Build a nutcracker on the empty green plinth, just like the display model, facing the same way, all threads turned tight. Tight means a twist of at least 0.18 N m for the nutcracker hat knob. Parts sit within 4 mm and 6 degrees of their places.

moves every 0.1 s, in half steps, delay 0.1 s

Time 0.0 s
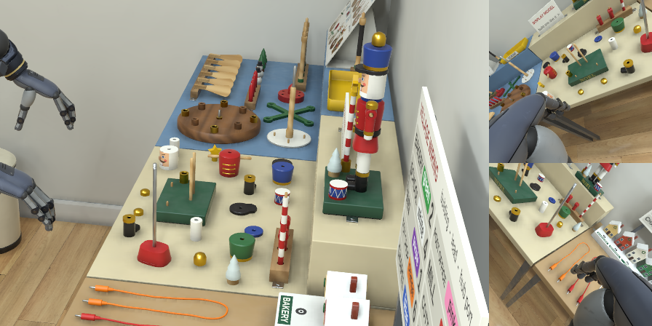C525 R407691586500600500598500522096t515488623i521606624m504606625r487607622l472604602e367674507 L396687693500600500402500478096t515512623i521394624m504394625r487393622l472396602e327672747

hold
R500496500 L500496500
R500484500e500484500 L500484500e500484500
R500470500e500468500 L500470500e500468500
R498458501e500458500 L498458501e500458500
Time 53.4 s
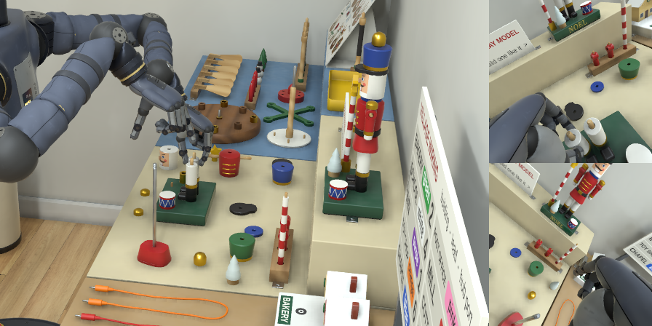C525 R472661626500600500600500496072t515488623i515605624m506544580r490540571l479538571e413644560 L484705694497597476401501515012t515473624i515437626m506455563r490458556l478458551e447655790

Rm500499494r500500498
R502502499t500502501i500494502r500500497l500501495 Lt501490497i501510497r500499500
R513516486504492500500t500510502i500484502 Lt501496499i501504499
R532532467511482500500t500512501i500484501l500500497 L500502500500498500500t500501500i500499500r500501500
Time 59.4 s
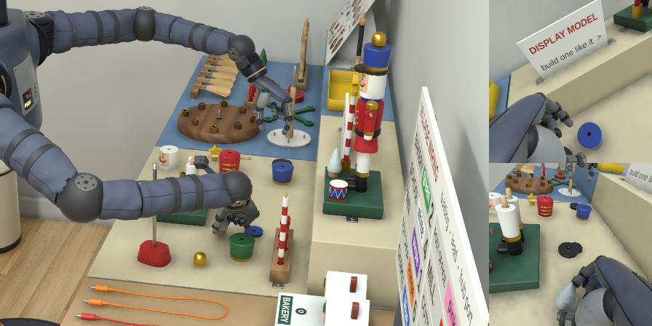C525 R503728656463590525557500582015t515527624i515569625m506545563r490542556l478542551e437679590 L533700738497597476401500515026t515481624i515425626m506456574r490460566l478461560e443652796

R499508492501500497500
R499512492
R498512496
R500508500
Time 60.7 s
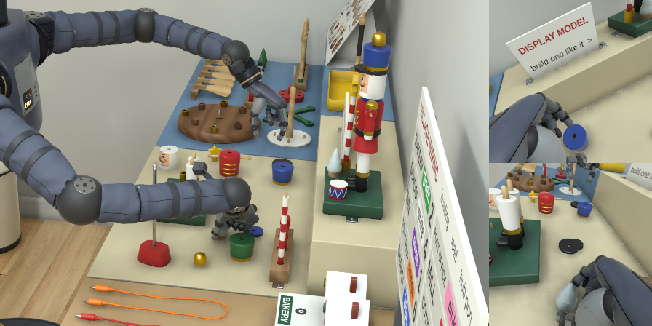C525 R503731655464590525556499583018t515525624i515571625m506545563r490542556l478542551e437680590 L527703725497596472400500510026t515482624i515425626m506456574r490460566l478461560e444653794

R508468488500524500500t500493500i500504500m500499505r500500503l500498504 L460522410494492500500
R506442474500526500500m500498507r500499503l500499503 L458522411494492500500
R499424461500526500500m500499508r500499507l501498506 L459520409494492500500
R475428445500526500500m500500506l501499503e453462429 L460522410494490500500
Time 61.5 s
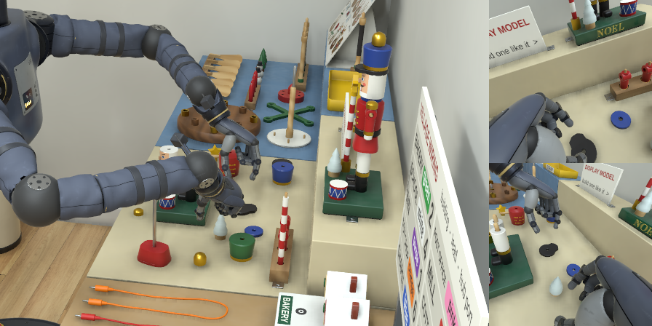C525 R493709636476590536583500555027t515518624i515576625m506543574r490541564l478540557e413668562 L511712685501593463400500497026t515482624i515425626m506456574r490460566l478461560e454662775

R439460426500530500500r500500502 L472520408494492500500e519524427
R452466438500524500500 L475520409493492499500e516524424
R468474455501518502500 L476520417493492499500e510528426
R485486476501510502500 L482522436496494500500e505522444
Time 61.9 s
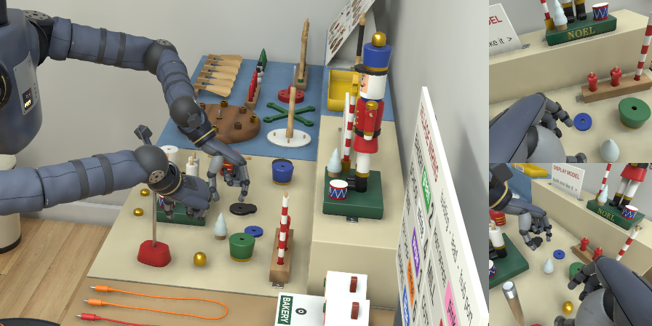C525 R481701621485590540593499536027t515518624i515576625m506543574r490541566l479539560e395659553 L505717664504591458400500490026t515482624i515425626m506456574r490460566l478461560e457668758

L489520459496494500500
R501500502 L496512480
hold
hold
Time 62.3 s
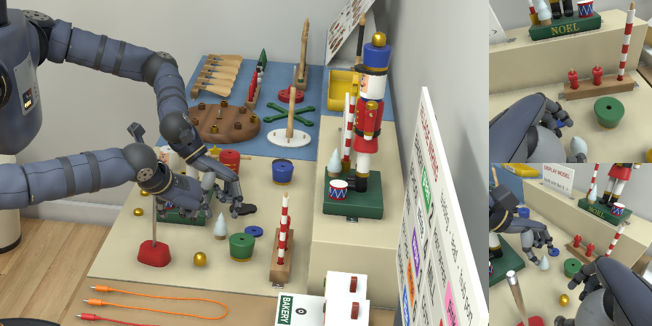C525 R480700619486590541594500533027t515518624i515576625m506543574r490541566l479539560e394659553 L503720656505590456401500487026t515482624i515425626m506456574r490460566l478461560e458670753

hold
L500524500
L500548500t500496500i500505499
L500552500502500499500t500495500i500506499
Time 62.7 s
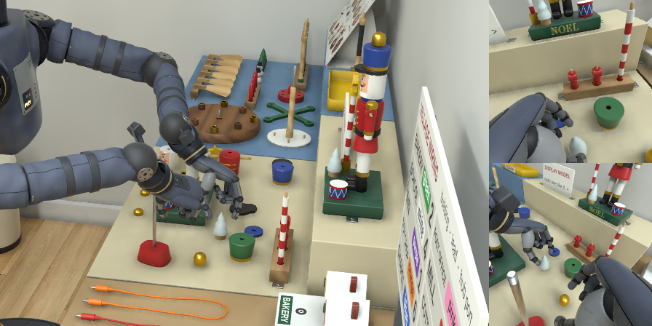C525 R480700619486590541594500534027t515518624i515576625m506543574r490541566l479539560e394659553 L503723656505590456401500487026t515482624i515425626m506456574r490460566l478461560e457673753

L500540500i500505500
L500522500t500496500i500504500
Lt500497500i500504500
Lt500497500i500504500
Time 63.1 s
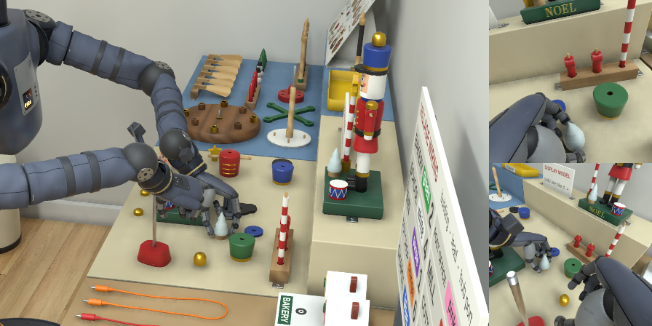C525 R480700619486590541594500534027t515518624i515576625m506543574r490541566l479539560e394659553 L503731656506590457401500487018t515477624i515431625m506456574r490460566l478461560e456676752

Lt500501500i499500500
Lt500496499i500504499m500500499r500500499l501500499
Lt500492498i501508498m500500497r500500497l501500497
hold
Lt501492499m500500497r500500497l501500497
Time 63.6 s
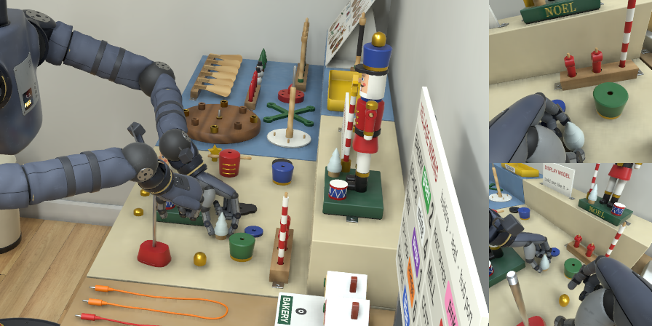C525 R480700619486590541594500534027t515518624i515576625m506543574r490541566l479539560e394659553 L503731656506590457401500487016t515475624i515433625m506456572r490460564l479461558e456676752

Lm500500497r500500497l501499497
Lm500500497
L498496501i501508498m500500497r500500497l500500498
L498476501m500500497r500499497l500500498e505482507
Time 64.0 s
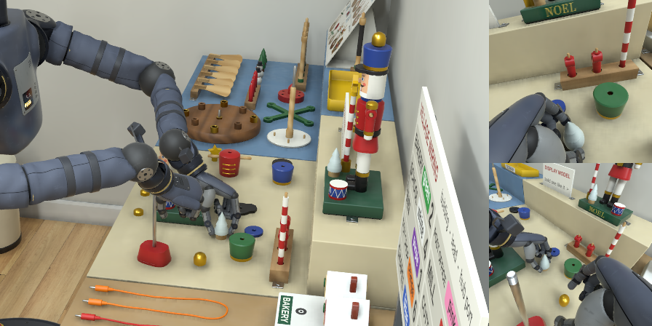C525 R480700619486590541594500534027t515518624i515576625m506543574r490541566l479539560e394659553 L503731656506590457401500487015t515475624i515433625m506456568r490460561l479460554e456676752

L495452504e509470511
L484432518500504500500m500500497r500499498l500499498e508462529
L472418531500506500500e505456548
L462412544500508500500e501456558
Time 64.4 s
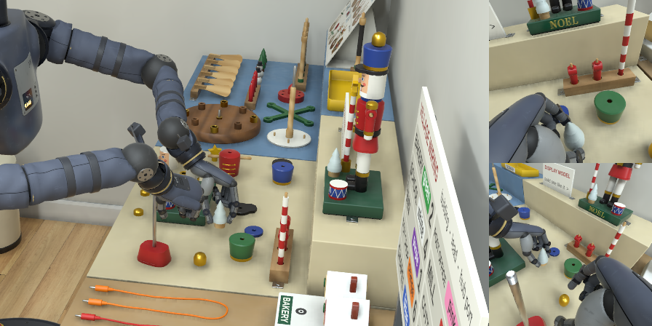C525 R480700619486590541594500534027t515518624i515576625m506543574r490541566l479539560e394658553 L500719659505590457401500489016t515475624i515433625m506456565r490459558l479460552e457668758

L456414551500508500500m500499498r499499499l500499499e497454564
L453416554500508500500e492452564
L450418556501510502500e487450566
L448422561501512502500r500499499l500499500
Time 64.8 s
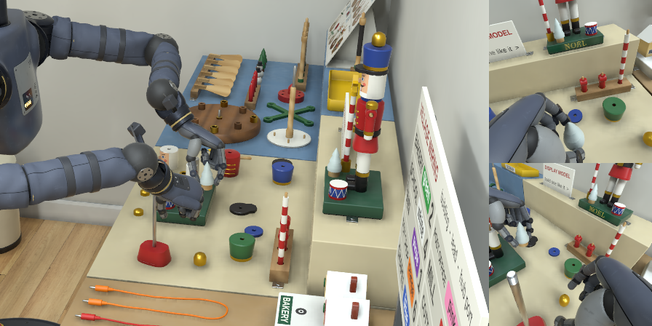C525 R480700619486590541594500534027t515518624i515576625m506543574r490541566l479539560e394659553 L491700670503590456400501494016t515475624i515433625m506455562r490458557l478459551e456658772

L448428567501512502500
L450438577501512502500
L453454585500514500500
L457490588500516500500
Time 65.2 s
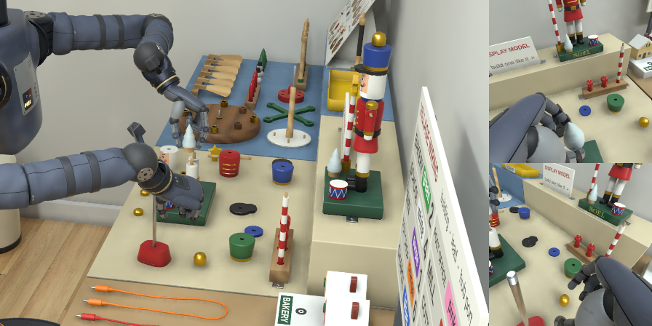C525 R480700619486590541594500534027t515518624i515576625m506543574r490541566l479539560e394659553 L479685685499590456400501503016t515475624i515433625m506455562r490458556l478458551e447651791

L461528584501516502500e426508592
L473568564501512502500e435524568
L486594539501508502500
L493606520
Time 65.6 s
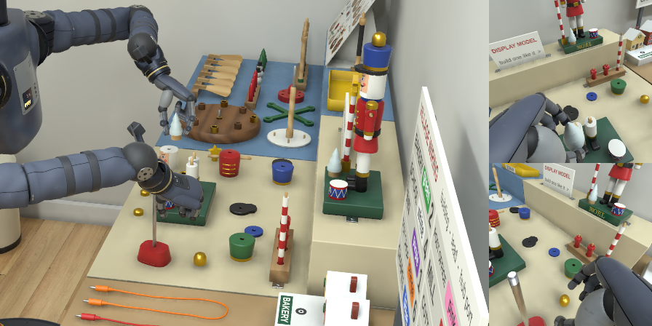C525 R480700620486590541594500534027t515518624i515576625m506543574r490541566l479539560e394659553 L472694701495590457401501513016t515475624i515433625m506455562r490458556l478458551e434657805

L496604510500502500500
L496586506500502500500
L499560503
L500532500
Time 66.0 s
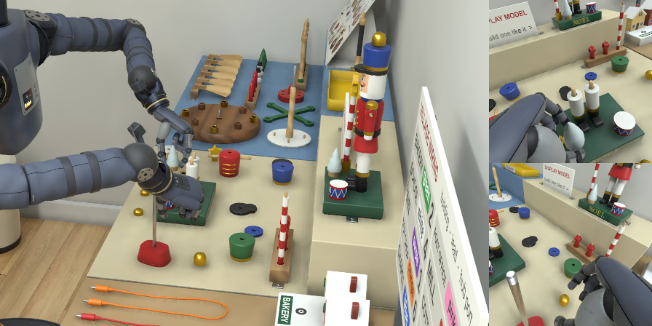C525 R480700619486590541594500534027t515518624i515576625m506543574r490541566l479539560e394659553 L471715703493590457401500515016t515475624i515433625m506455562r490458556l478458551e430667806

L500510500
hold
hold
hold
hold
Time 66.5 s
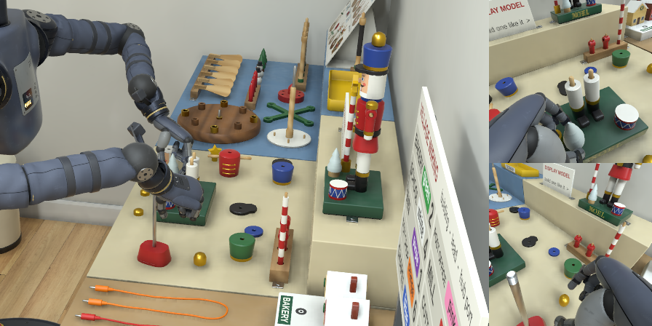C525 R480700619486590541594500534027t515518624i515576625m506543574r490541566l479539560e394659553 L471717703494590457401500515016t515475624i515433625m506455562r490458556l478458551e430667806

L497506499e502496499
L497514497
L497516499
L498518501
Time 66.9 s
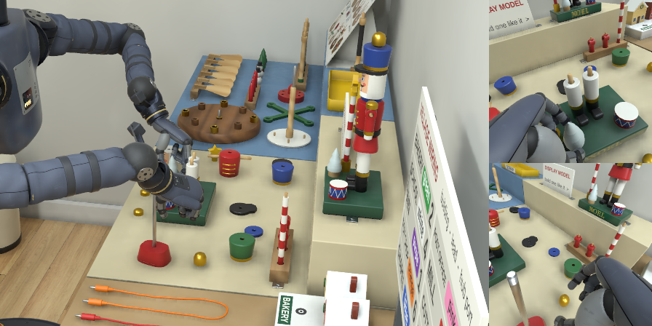C525 R480700619486590541594500534027t515518624i515576625m506543574r490541566l479539560e394659553 L471720703493590457401500515016t515475624i515433625m506455562r490458556l478458551e430668806

L500518500
L500518500
hold
hold
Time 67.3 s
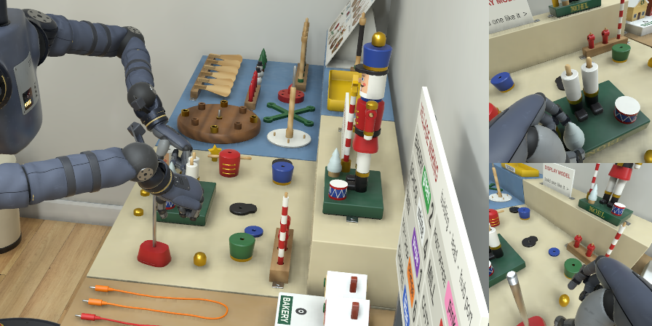C525 R480700619486590541594500534027t515518624i515576625m506543574r490541566l479539560e394659553 L471723703494590457401500515016t515475624i515433625m506455562r490458556l478458551e430670806

L500500500
hold
hold
Rt500496501i500505501m500500505
Rt500487502i503514502m499502521
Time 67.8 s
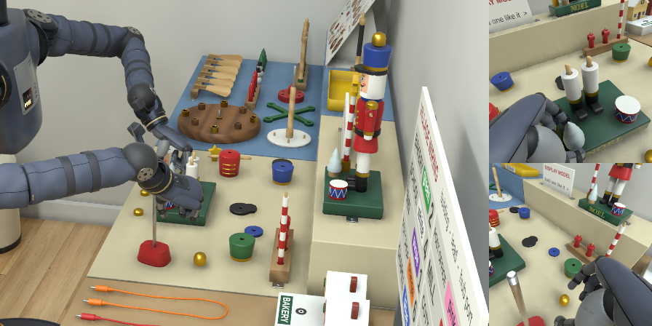C525 R480700619486590541594500534027t515518624i515576625m506543574r490541566l479539560e394659553 L471723703494590457401500515016t515475624i515433625m506455562r490458556l478458551e430670806

Rt500478501i504520501m499522542
Rt500477498i506523498m500555544
Rt500482497i506516497m501553528
Rm501539508
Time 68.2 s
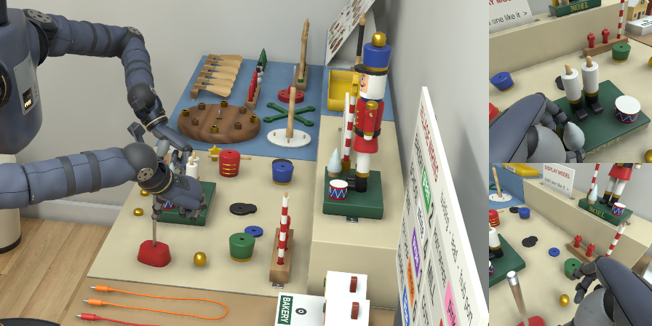C525 R480700619486590541594500534080t515494625i520601626m505579624r490541566l479539560e394659553 L471723703494590457401500515016t515475624i515433625m506455562r490458556l478458551e430670806

Rm501517500
hold
R498502501500498500500t500504501i500496501m500496499 Lt500494499i501505499r500499500
R489510509502486499500t500512501i500488501m500489499 Lt500498500i500502500r500499500
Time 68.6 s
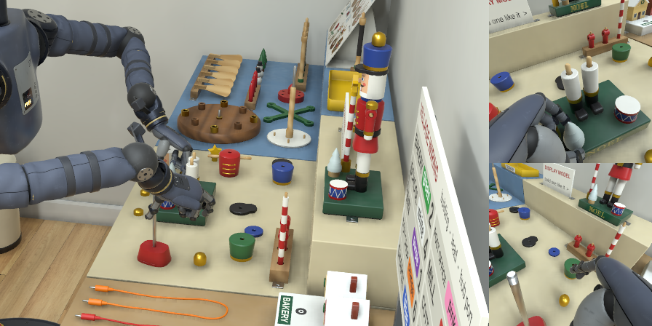C525 R480700619486590541594500534096t515488623i524605624m506605626r490541566l479539560e394659553 L471723703494590457401500515016t515475624i515433625m506455562r490458556l478458551e430670806

R478520516503472501500t500516501i500488500m500489499 L500500500500498500500t500501500i500499500r500501500
R477524518501466502500t500513500i500492499m500488500 Lt500502500i500498500r500501500
R479526517500464500500t500511500i500491499m500489500 L500498500t500503500i500497500
R481528517502462499500i500495500m500495500 L503488507t500504500i500496500
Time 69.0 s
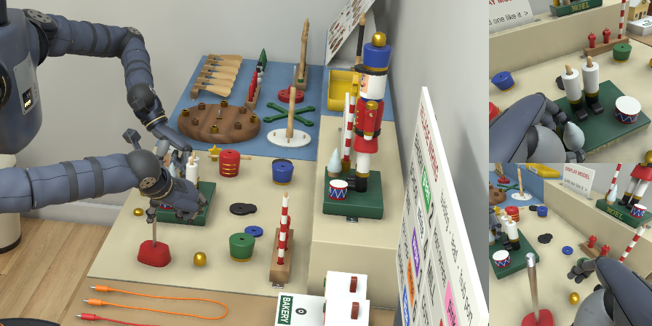C525 R476704623477590538585500552072t515504624i523592625m506590625r490541566l479539560e397662554 L471723703494590457401500514019t515477624i515431625m506455562r490458556l478458551e430670806

R481528517503462501500i500494500m500496500 L510476518500502500500t500505500i500495500m500501505r500501502l501502502
R481526517501464502500t500504500i500499500 L526464535i500496500m500501506r500501506l500501503
R483526516501464502500t500508500i500497500m500496500r500500497l500501498 L544458549i500497500m500500506r500501506l501502505
R487526516501464502500t500502500m500499500r499500500l500501500 L564460555m500500506r500501503l500501503
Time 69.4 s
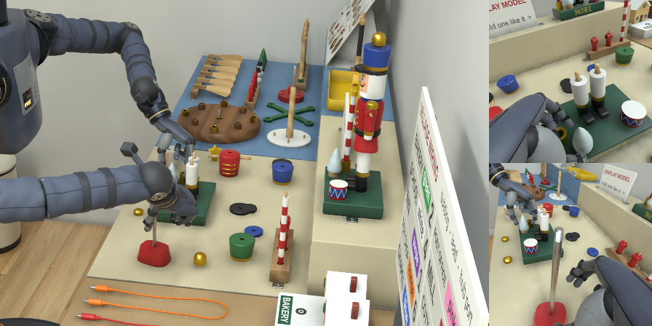C525 R471710626467589531567499574059t515511624i523585625m506585625r490541566l479539560e403667557 L475717709494590457401500515026t515482624i515426625m506456567r490459560l478459553e426663810

R491526515501464502500t500497500 L581468557m500500506r500500502l501502503
R492532512501466502500l500500501 L589472556r500500502l501501503e499468507
R493534509501472502500t500497500 L591470551r500500502e510468498
R496522506500484500500 L591462536r500500502l500500502
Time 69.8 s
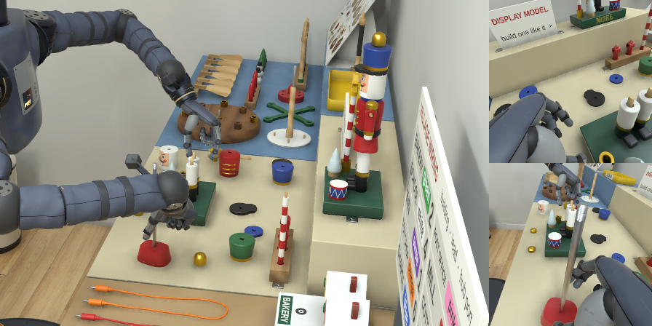C525 R469717628459588522545499589059t515510624i523583625m506584625r490541566l479540560e410672562 L493710721493590457401500515027t515482624i515425625m506456574r490460564l479461558e426656811

L586456518r500500502
R499500498 L568460506
L549468503
L527484502
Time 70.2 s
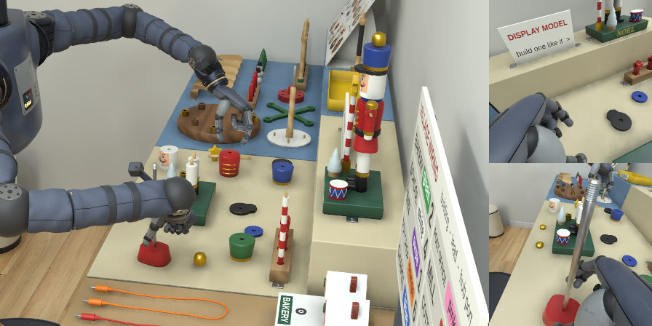C525 R468719629458588520541499591059t515510624i523583625m506584625r490541566l479539560e410672562 L509701725493590457401500515027t515482624i515424625m506456574r490460566l479461559e433654807

hold
hold
hold
R500522500499500503500
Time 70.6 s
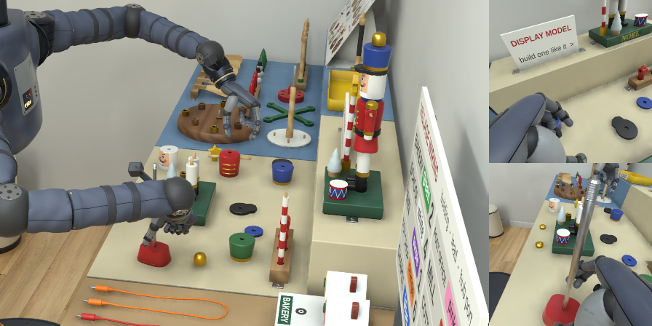C525 R468719629458589520541499591059t515510624i523583625m506584625r490541566l479539560e410672562 L512700725493590457401500515027t515482624i515424625m506456574r490460566l479461559e433653806

R501546502t500504500i500496500m500496500
R501550502t500505500i500495500m500495500e503514507 L500500500
R500540500t500505500i500495500m500495500e502508504
R498522501t500504500i500495500m500495500
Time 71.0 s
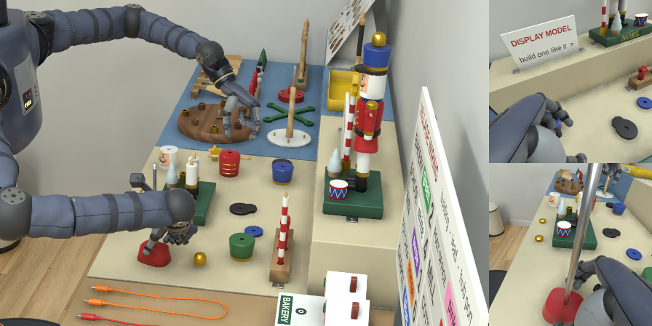C525 R468727629457588519541500591051t515514624i523580625m506580625r490541566l479539560e411675564 L512700725493590457401500515027t515482624i515424625m506456574r490460566l479461559e433653806

R498508501t500504500i500495500m500495500
Rt500504500i500495500m500495500
Rt500499500i500495500m500500501
Rt500503500i500499500m500499500
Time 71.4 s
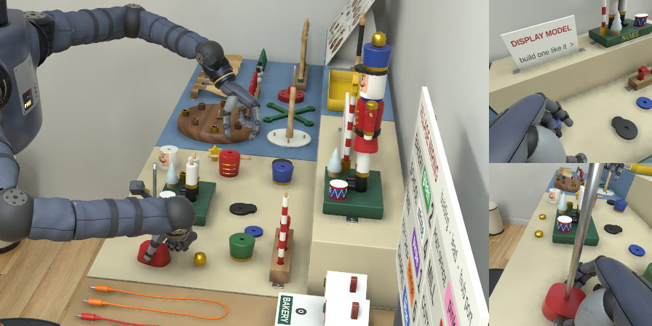C525 R468729629457588519541500591045t515515625i523574625m506576626r490541566l479539560e411675564 L512700725494590457401500515027t515482624i515424625m506456574r490460566l479461559e433653806

Rt501512498i500496499m500495498r500500498l500500498
Rt501520496i499493498m500491497r500500497
Rt501521495i499491498m500491497l501500497
Rt501521496i499490499m500490498r500500497
Rt501520496i499489498r500500497l501501498
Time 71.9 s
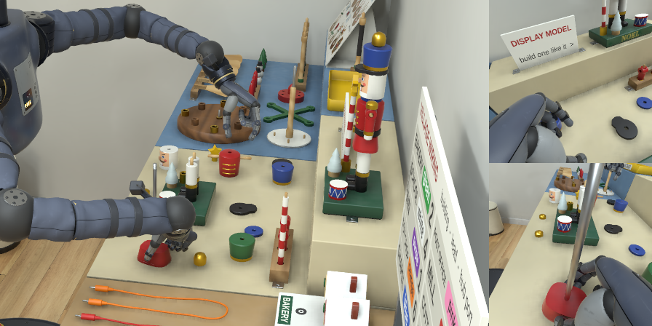C525 R468729629457588519541500591041t515519624i523574625m506575625r490540563l479539557e411675564 L512700725494590457401500515027t515482624i515424625m506456574r490460566l479461559e433653806

R500496500m499489497l501500498
R501478502500504500500r500500497l500500498
R502454506500508500500
R507432523500518500500i499490498r500501497l500500498
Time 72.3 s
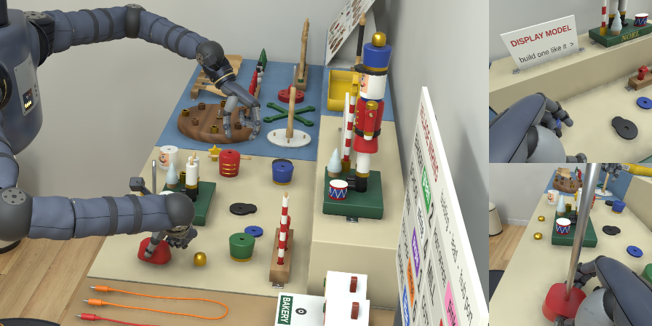C525 R468725629457588520544500590041t515518624i523573625m506574625r490540560l479540554e410674563 L512700725493590457401500515027t515482624i515424625m506456574r490460566l479461559e433654806

R513420542500528500500
R519422555500534500500r500501498l500501498
R521426565500536500500
R523432571500538500500
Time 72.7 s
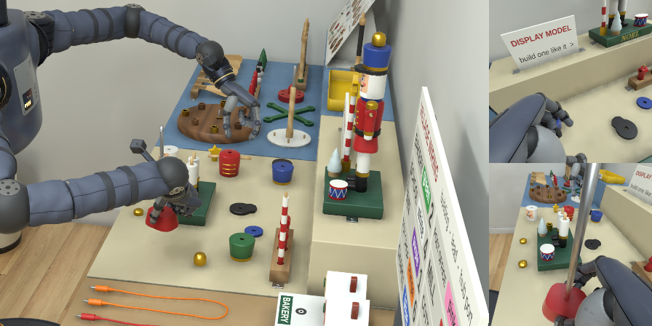C525 R473708641463588530564501577041t515518624i523573625m506574625r490541557l478541552e411669562 L512700725494590457401500515027t515482624i515424625m506456574r490460566l479461559e433654806

R525436574500538500500r500501499l500501499e527474508
R522440573500538500500
R519444572500540500500
R519452572500540500500
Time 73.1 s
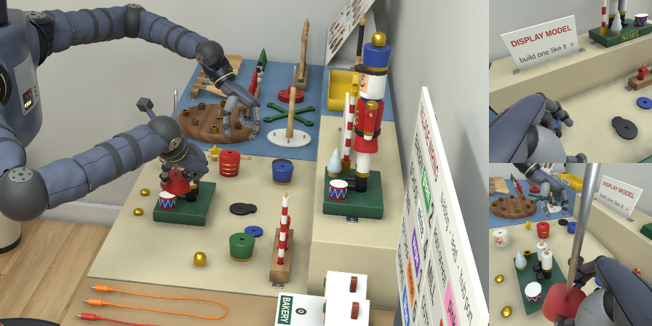C525 R478695658474588538584501555041t515518624i523573625m506574625r490542556l478542551e419664565 L512700725494590457401500515027t515482624i515424625m506456574r490460566l479461559e433653806

R517458571502538499500
R513466568500538500500
R513472566500538500500
R510480565500538500500
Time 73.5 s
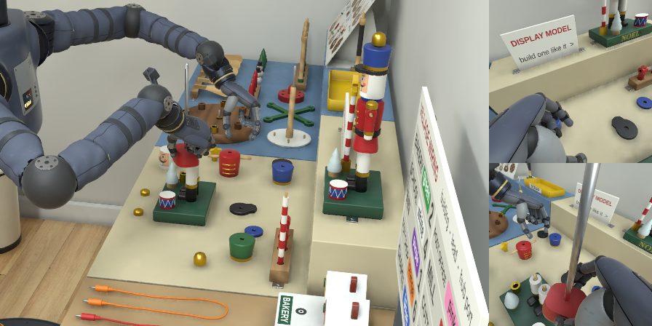C525 R482687673486589544596501529041t515518624i523573625m506574625r490542556l478542551e430661573 L512700725494590457401500515027t515482624i515424625m506456574r490460566l479461559e433653806

R507488564500540500500
R508498560500540500500
R506508552500538500500
R503524538502532499500
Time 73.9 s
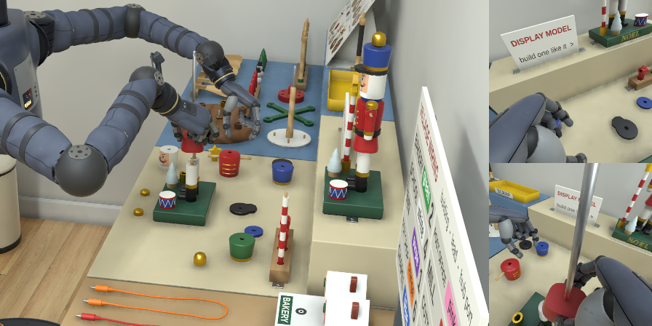C525 R484687686499589546600501500041t515518624i523573625m506574625r490542556l478542551e441662587 L512700725494590457401500515027t515482624i515424625m506456574r490460566l479461559e433653806

R500534522502524499500
R499524509500514500500
hold
hold
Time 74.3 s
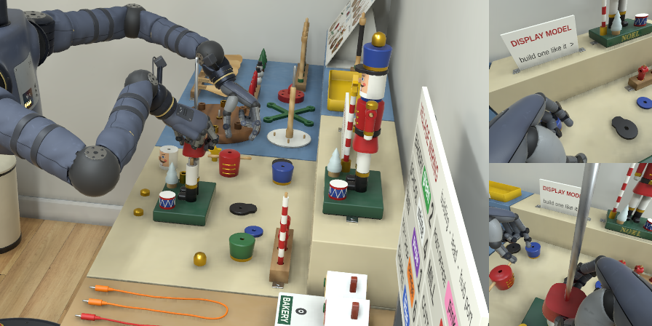C525 R485691689505588547599500488041t515518624i523573625m506574625r490542556l478542551e443666591 L512700725494590457401500515027t515482624i515424625m506456574r490460566l479461559e433653806

R499500498t501520496m500490498r500501499
R499502498e499494498
R496508500e498498496
R496514500
R496518500
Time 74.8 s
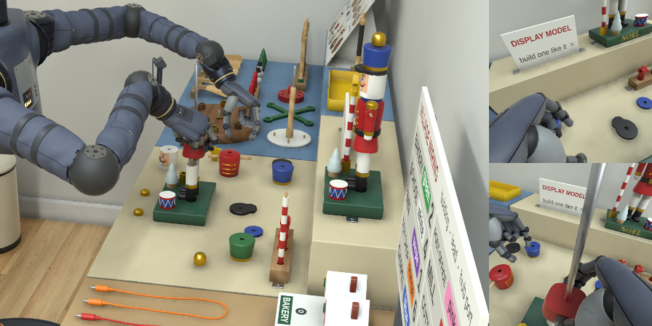C525 R484693689505588547599500488041t515518624i523573625m506575626r490543556l478542551e443666591 L512700725494590457401500515027t515482624i515424625m506456574r490460566l479461559e433653806

R497518499
R499520498
R499520498
R500512500
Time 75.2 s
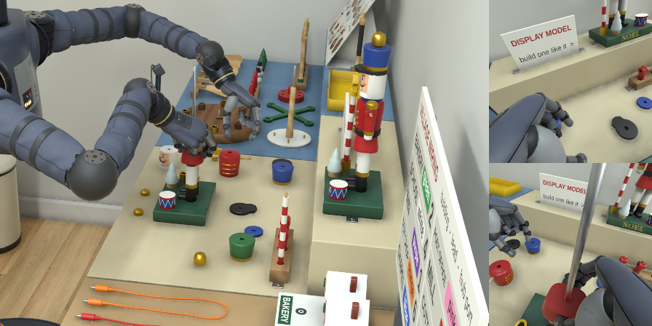C525 R484697689505588547599501488041t515518624i523573625m506575626r490543556l478542551e442668591 L512700725494590457401500515027t515482624i515424625m506456574r490460566l479461559e433653806

hold
hold
hold
R500504500500498500500t500510498i500495499m500495498 L517504519500486500500t500508500i500491500
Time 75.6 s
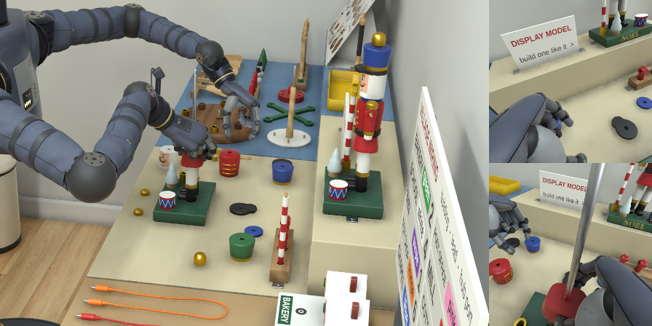C525 R484698689505588547599501488041t515518624i523573625m506574626r490543556l478542551e442669591 L512700725494590457401500515027t515482624i515424625m506456574r490460566l479461559e433653806

Rt500501500i500500501m500499500 L531508537500472500500t500513500i500487500
R500504500500498500500t500499500i500502500m500502500 L535514546500464500500
Rt500498500i500503500m500503500 L535516546499464498500
R500502500t500497500i500504499m500504500 L536520544497464499500
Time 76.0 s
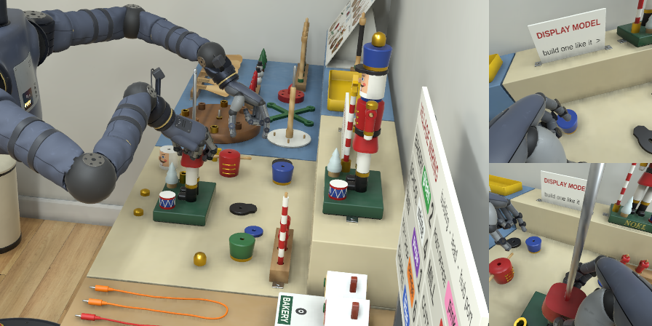C525 R484698689504588547599500490045t515516624i523576625m506577626r490543556l478542551e441669590 L519703734504590456400500491045t515495625i515412625m506456574r490460566l479461559e432654807

R501498497t500493500i500508500m500507500r500499502l500500501 L539524542498462501500
R499490492500502500500r500497503l500500503 L540530539500462500500
R497478484t500496500r500498506l501497504 L540534539500464500500e515508485
R494460466r500499504l501499503 L540536539500464500500
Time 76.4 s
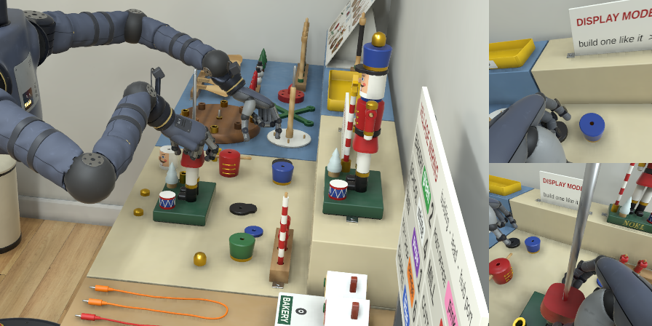C525 R484696687505588547599500489059t515510624i523583625m506583626r490540559l478541554e441668589 L528709743516589458407499463047t515495624i515412625m506456574r490460566l479461559e434657805

R495450448l501498504 L540536539499464498500
R518458434r500500502e469466448 L539540536499462498500
R546472433l501499503 L538538534500462500500
R572498444500500500500r500500502l500500502 L536536528500464500500
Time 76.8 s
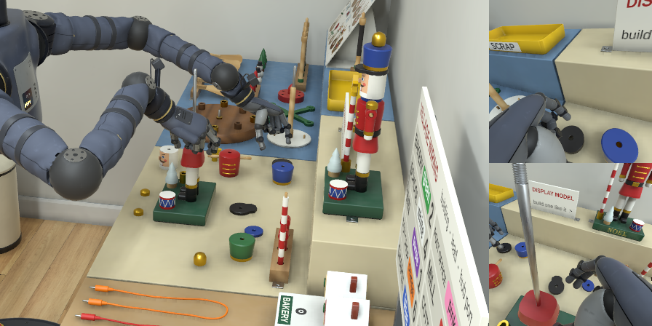C525 R488687674505588547599500489059t515509624i523583625m506583626r490540563l479539558e435661579 L538717752527589464421499439047t515495624i515412625m506456574r490460566l479461559e439662799

R590520460r500500502 L527532523501466497500
R596532470r500500502l500500501 L514520513501478497500
R596534475r500500502
R590536477e516508522
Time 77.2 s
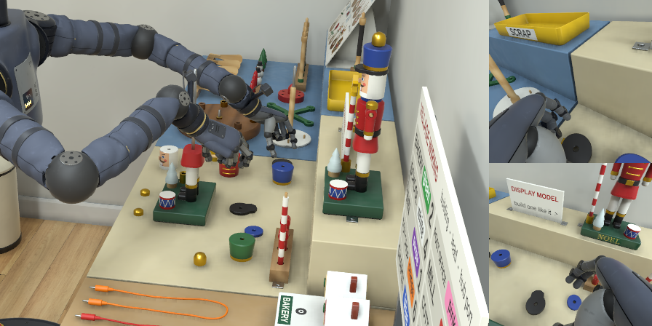C525 R508693667504588547599501489059t515509624i523583625m506583626r490540565l479539559e436664580 L542722755534589469432500426047t515495624i515412625m506456574r490460566l479461559e441665795

R587534479e520504526
R570528481
R551520487
R527510493
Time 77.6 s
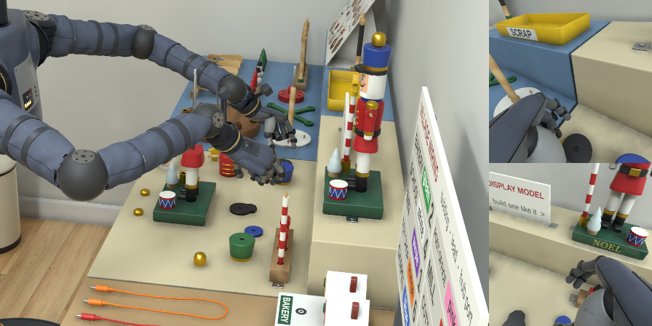C525 R524700663504588547599501489059t515509624i523583625m506583626r490540566l479539559e439665586 L542722755534589469432500427047t515495624i515412625m506456574r490460566l479461559e441665795

hold
hold
hold
L500524500501500502500
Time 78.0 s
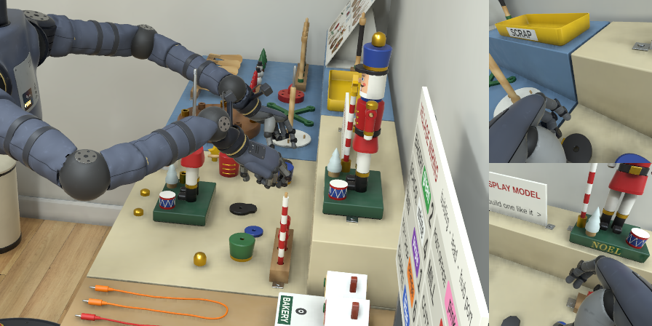C525 R525700662505588547599500489059t515509624i523583625m506583626r490540566l479539559e440665586 L542722755534589469432500427047t515495624i515412625m506456574r490460566l479461559e441665795

L499546503t500496500i500505500
L498550501501500502500e502516490
L500540500t500496500i500506500e504510490
L500522500t500496500i500505500
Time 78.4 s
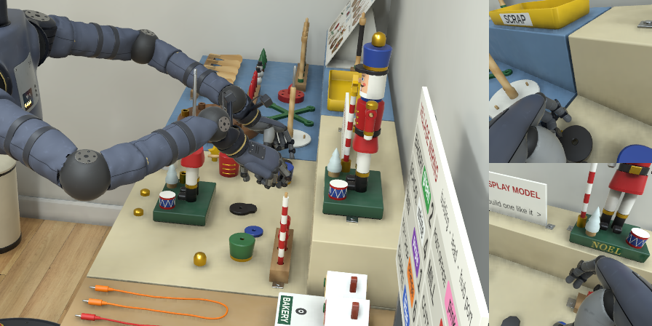C525 R525700662505588547599500489059t515509624i523583625m506583626r490540566l479539559e440665586 L542731755533589469432500427040t515492624i515417625m506456574r490460566l479461559e442668793

Lt500496500i500505500
Li500505500
L500504500t499496500i499505500
Lt499496500i500505500
Lt499497500i500503500
Lt500492499i501507499m500500498r500500498l500499499
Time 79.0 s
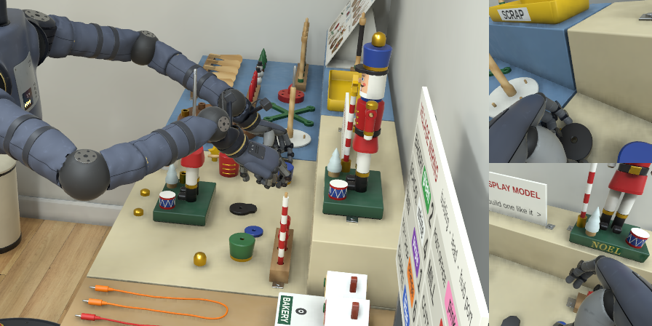C525 R525700662505588547599500489059t515509624i523583625m506583626r490540566l479539559e440665586 L541732755533589469432500427035t516489624i515422625m506456574r490460566l479461559e442668793

Lt500487499i501512498m500500497r500500497l501500497
Lt500487499i501512498m500500497l501499497
Lt500485499i501513498m500500497r500500497
L500500500t500486499m500500497r500500497l501500498
L500482500i501513498m500500497l500500498
L500456500m500500497r500500497l500500498
